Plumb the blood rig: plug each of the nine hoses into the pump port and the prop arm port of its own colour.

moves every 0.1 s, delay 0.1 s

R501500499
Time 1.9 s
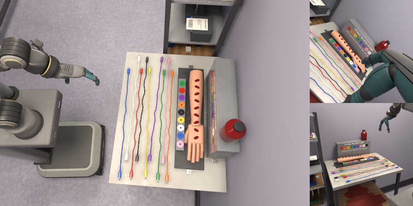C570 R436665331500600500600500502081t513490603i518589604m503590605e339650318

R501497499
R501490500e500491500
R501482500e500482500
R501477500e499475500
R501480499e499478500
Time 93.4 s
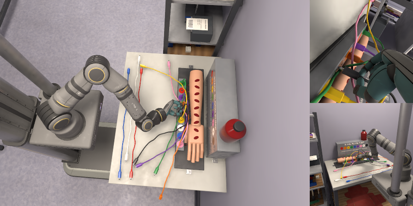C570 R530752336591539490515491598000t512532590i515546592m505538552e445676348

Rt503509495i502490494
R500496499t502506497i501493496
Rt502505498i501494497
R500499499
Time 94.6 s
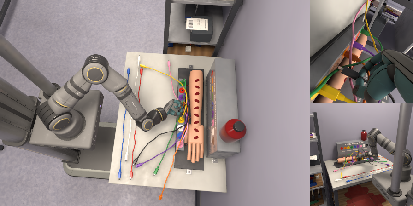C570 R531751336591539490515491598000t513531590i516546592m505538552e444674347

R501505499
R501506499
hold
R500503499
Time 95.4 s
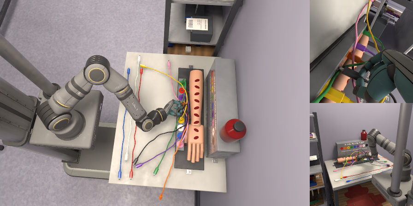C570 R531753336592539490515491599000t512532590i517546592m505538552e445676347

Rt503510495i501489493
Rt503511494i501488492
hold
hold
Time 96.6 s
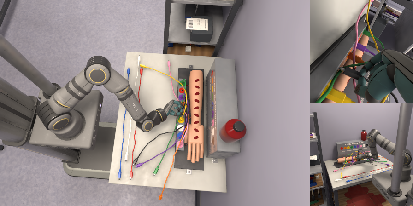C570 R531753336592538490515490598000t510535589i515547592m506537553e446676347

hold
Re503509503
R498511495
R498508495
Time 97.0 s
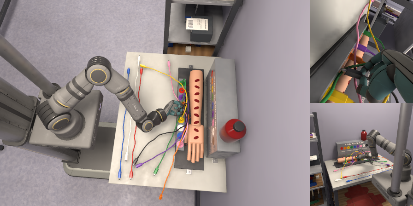C570 R531754336592538491514490598000t509536588i515548593m506537553e447677347

R499506496
R499503496
hold
Rt508515492i504484486m500501499
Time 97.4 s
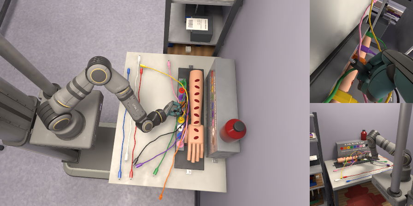C570 R531755335591540490515491598000t511542584i518534585m506537553e446678348

R500498500t507512495i502492496m500501499
Rt506508498i501495499m500501498
Rt506505500i501497499m500500499
Ri501496497
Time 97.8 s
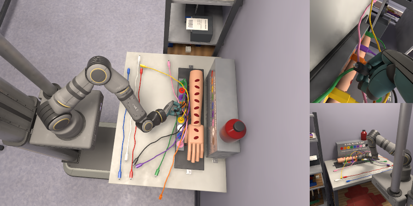C570 R531755335591539490515491598000t511543586i518534587m506539552e446677348

Rt506506498m500500501
R499498499
R493491500t506504499i501497497
R486483500t505503500i500498498
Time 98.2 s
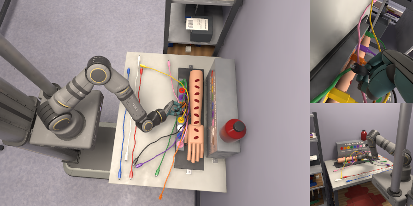C570 R530754335591539490515491598000t510542586i518534588m506538552e446677348

R479477500502501501500t505502500
R477474500503502502500i500498499
R479471500506505504500t505501501i500499499
R483466502508509508500
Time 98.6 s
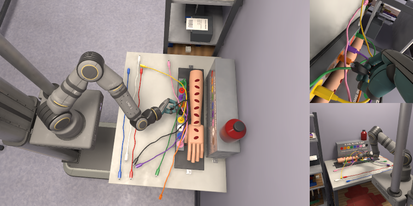C570 R524747336591540489516490598000t510543587i517535589m506538552e441670348

R488461505514517517500
R492459510520525526500
R494466515526531532500
R494477520530534535500
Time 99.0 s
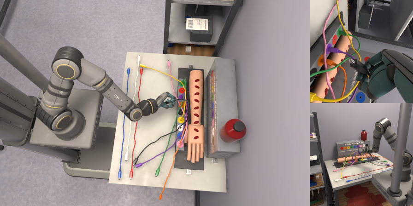C570 R520735338578560481538479590000t511543587i517536589m506538552e427655342

R491492526533534535500
R486504530535534534500
R480515532536534533500t505501500m500499500
R475523532537534531500t505503499i501497497
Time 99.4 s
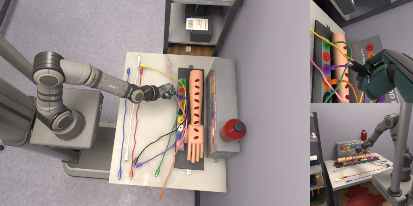C570 R515734347541590486577474558000t511543587i517536589m506539552e417647332

R471527530538535529500i501496497
R468530528539536527500t505504498i501495496
R466533526538536524500t506505497i501494495
R466536525536534521500t506505498i501496496
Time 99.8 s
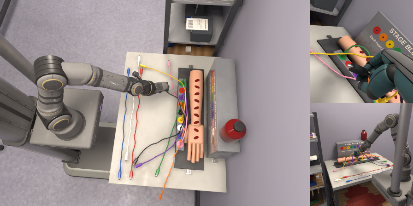C570 R505743358510598519598488512000t510543587i517535588m506538552e419647329

R471536523527527516500t506504499i501497498e509508519
R479535520519519512500t505500501i500501500e511511522
R488531516510510508500
R494526513505505505500t505501500i500500499
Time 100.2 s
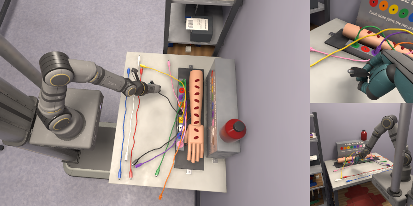C570 R495754367502589546598507481000t510542588i517535588m506538552e422649333

R498522511
R499519510
R500513507t505502500i500499500
Rt506503499i501498499
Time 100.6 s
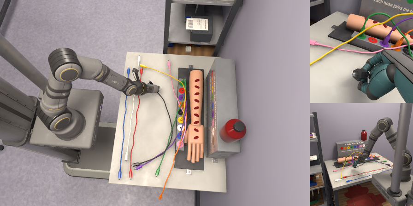C570 R494762371501588548597511479000t510542588i517535588m506538552e426653339

Rt506504498i501497498
Rt506505498i501496497
Rt506504498i501498498
Rt504502499i500500501
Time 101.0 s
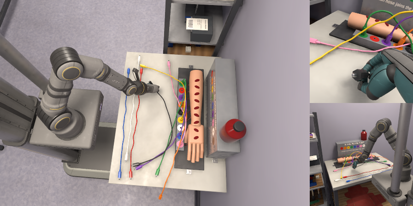C570 R494763371501588548597511479000t510542588i518534587m506538552e427655341

Rt504498504i498507509m500500504
Rt502482514i496522517m499501526
Rt502462517i497539517m498520546
Rt503453512i499547510m497549546
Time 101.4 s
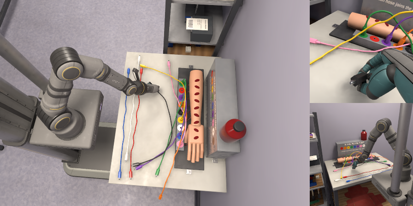C570 R494763371501588548597511479000t509535596i515545600m505535567e427654341

Rt499463502i502529502m498552528
Rt502480498i504516498m500536508
Rt502491498i503508498m501515500
hold
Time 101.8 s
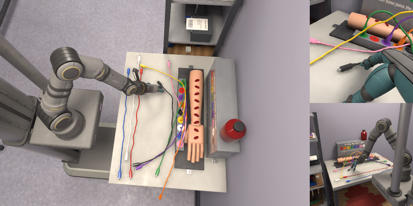C570 R494763371501588548597511479081t511492604i517584606m503587606e427654341

hold
hold
Ri499501500m500491500
Ri497500500m500467492
Ri496500500m501451473
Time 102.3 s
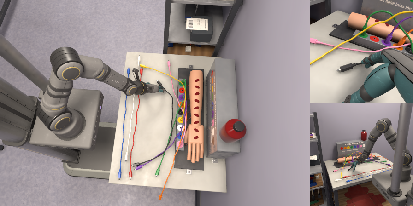C570 R494763371501588548597511479081t513490603i518589604m504588606e427654341

Ri496501499m502459460
Rm502479466
hold
Rm500499493
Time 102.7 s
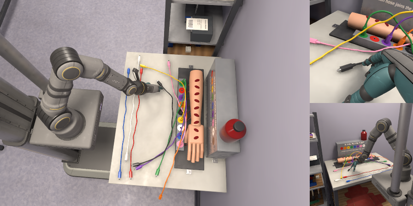C570 R494763371501588548597511479060t513490603i513587605m505537569e427654341

hold
R502496499501498498500t500503501i500496501m500500499
R506486497502493493500t500508501i500490495
R512473494504486487500t500511497i500489491
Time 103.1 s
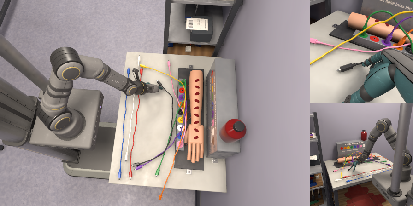C570 R494763371501588548597510479058t513490603i513585605m505537562e427654341

R518457492507478482500t500512492i500491489
R520445492510472481500t500511487i500492489
R518436493512468485500t500510489i501490494e496488462
R514438494510467493500t500511493i501490497
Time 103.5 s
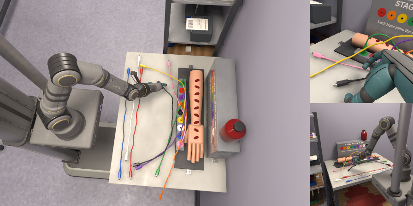C570 R499751370505584554600494500036t513505598i513570595m505537562e427651332

R512457490502466505500t500510497i501491499
R512480484491468513500t501509499i501489500
R515498477482475515500t502510500i501494500
R515505474477484512500t501508500i501495500
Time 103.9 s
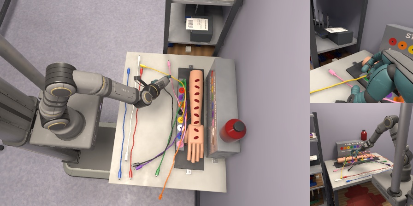C570 R503734368485580558593491536018t513517591i514558592m505537562e428650324

R511504480482492507500i501497500
Rt500500499i500498499
R502500496i501494498m500500499
Rt500500499i500499500m499500500
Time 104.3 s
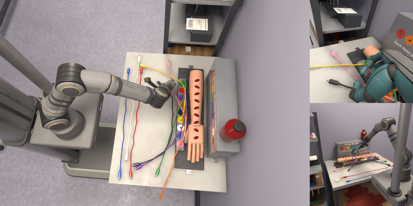C570 R507736360469587537587510549008t514524591i515553592m505537562e433653326

Rt500500499i500499500m499500500
Rt500505498i500497498m500500499
Rt500502500i499501500m501500500
Rt500503500i500498499m501500500
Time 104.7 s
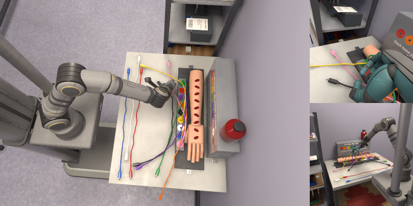C570 R507736360469588536586510549005t514526589i515550590m505536561e433653327

R499500500t500500501i499503501m500500501
Rt500500501
hold
R500499500
hold
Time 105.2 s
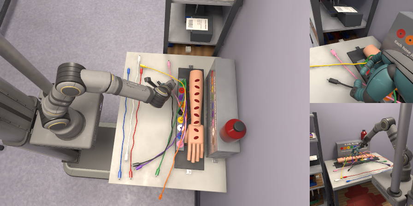C570 R507736360469588537586510549005t514526590i515552591m505536562e433653327

hold
B500504500
B499516501
B498531501
B498538501
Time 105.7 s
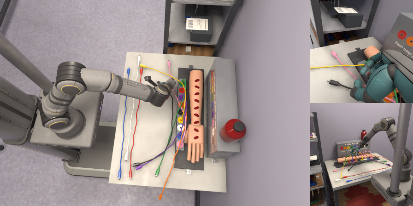C570 R507736363469588537586510549006t514526590i515552591m505536562e433653329

B499531501
B500516501
hold
hold
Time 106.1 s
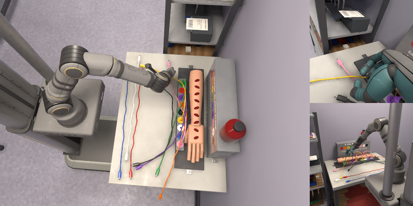C570 R507736375469588536586511549006t514526590i515552591m505536562e433653341

hold
hold
hold
hold
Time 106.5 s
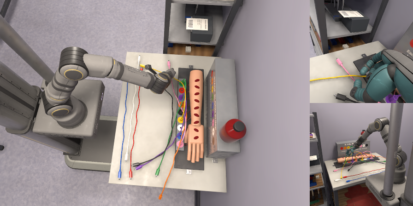C570 R507736375469588536586510549006t514526590i515552591m505536562e433653340

R500502499
R501514499500497500500
R502530498500494500500
R503550497500490500500
R504562496500488500500
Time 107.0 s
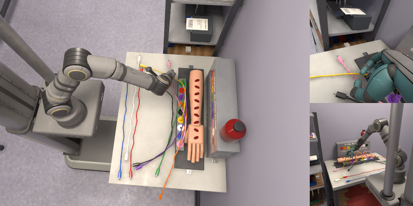C570 R507742374467588535584510553006t514526590i515552591m505536562e436655341

R503562496500488500500
R503553496500490500500
R501534497
R501517498
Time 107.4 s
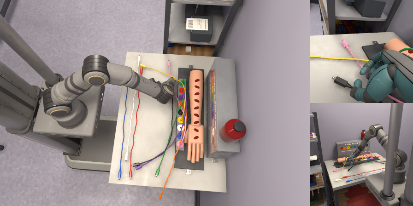C570 R508761373463588530577511563006t514526590i515552591m505536562e447666341

hold
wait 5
R500499499
hold
hold
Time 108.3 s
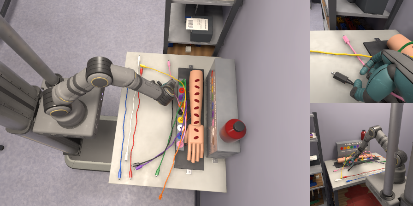C570 R508764373462588530576511564006t514526590i515552591m505536562e450669341

R497507501
R494515504
R492520505
R493518505500499499500
R494514504
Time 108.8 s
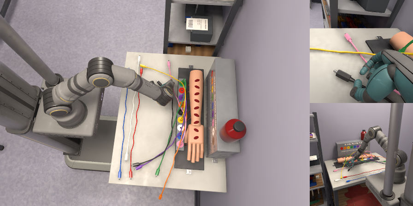C570 R507767374462588530576511564006t514526590i515552591m505536562e450670342

R496511503
R497507502500500500500
hold
Ri500500501
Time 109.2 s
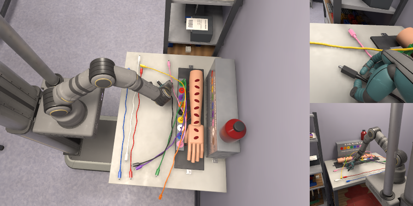C570 R506771375463588530576510565005t514526590i515552591m505536562e451672342

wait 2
Rt500505500i500496501
hold
Ri500496501
Rt500503500i500496500
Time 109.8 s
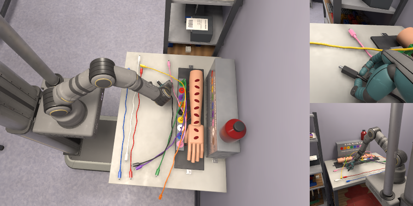C570 R505771376463588530576510565001t514529590i515549591m505536562e451672342

Rt500500499i500499499
Rt501505497i501495497m500500498
Rt502509495i502491495m500500497
Rt501509496
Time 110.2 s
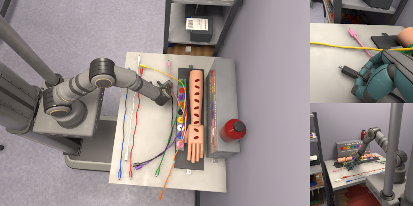C570 R505772376463588530576510565000t514530590i516547591m505536562e451672342

R500492499500500499500t501505498i501495498m500500497
R500477499499500498500t500504499i499496499
R501459497498499492500t500504498m500500497
R503446492497497484500i500496498
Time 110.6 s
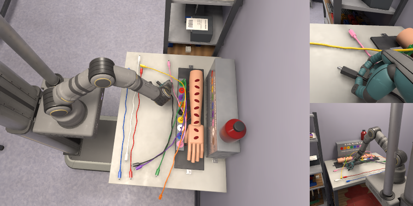C570 R505770375463588529576510565000t515531590i516546591m505536558e450670342

R506438484496493473500t501505497i501495497m500500497
R509435475495488461500
R509437468494485453500t501505498i501495498m500500498
R507444463493483448500m500501498
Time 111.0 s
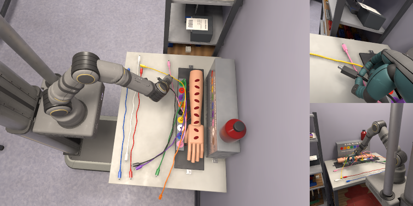C570 R508751371486596524572493569000t515531590i516546591m505537555e439657339

R504455459490483447500
R502467454484484447500t501506497
R501479451476488450500
R502491450468493453500
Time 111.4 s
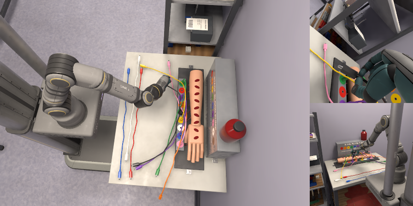C570 R511735358539591517544466583000t515531591i516546591m505537553e426648331

R505502451463497459500
R511513455461499465500t501505498
R518522463466501474500
R524530476477501484500t501506497
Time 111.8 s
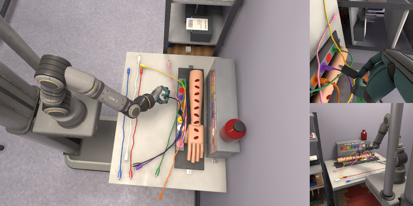C570 R513733341578562491525483595000t515531591i516546591m505537553e422647329

R527532487488501492500t501507497i501494497
R528530494495500497500t501508496i501493496
R523522497t501509495i501492495
R514512499t501510495i502491495
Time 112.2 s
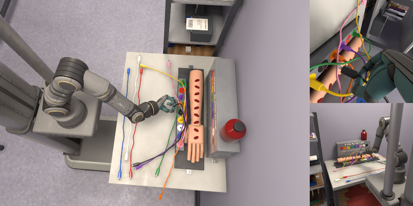C570 R522742335585547479525499597000t515531591i516546591m505537553e434653331

Rt501507497i501494497
Rt501505498i501496498
hold
R500500499
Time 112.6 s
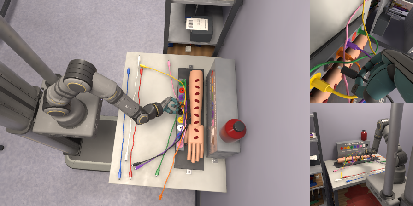C570 R526745335586547478525500597000t515531591i516546591m505537553e438656331

hold
hold
R503504500
R507507501
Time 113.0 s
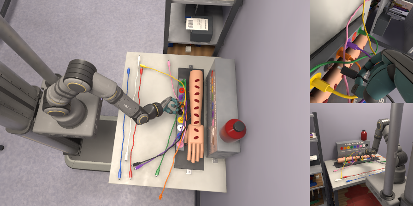C570 R525745335586547478525500597000t515531591i516546592m505537553e438656331

R511509502
R513507502
R514506502
R513506503
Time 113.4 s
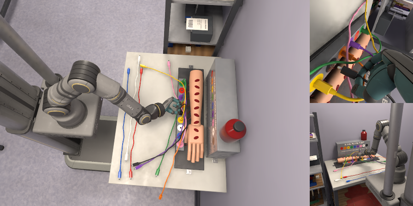C570 R528748335586547478525500597000t515531591i516546592m505537553e441658331

R510505502
hold
R502500500
hold
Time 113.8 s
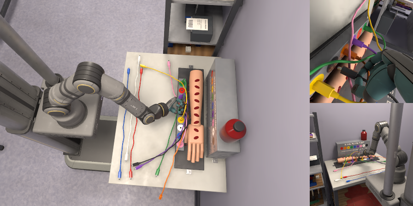C570 R532749336586547478524500597000t515531591i516546591m505537553e444660331

hold
hold
hold
hold
